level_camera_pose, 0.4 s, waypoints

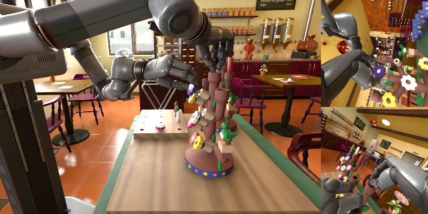R 148 46 500, 29 84 45, 74 -50 45, 0, tips 16 41 123, 24 52 125, 6 50 124, -13 42 61. L 81 98 503, 90 44 4, -33 60 73, 21, tips 16 -27 122, 26 -72 125, 6 -56 122, -13 -41 58. Base. Camera 369, -1 31 95, 100 2 0
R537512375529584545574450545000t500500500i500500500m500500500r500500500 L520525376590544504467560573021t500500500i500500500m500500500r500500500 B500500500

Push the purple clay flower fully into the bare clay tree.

Rt501502499i500498499m500498499r500500499 L520524376587549503465559573006t503480495i499518496m500505499r500499498
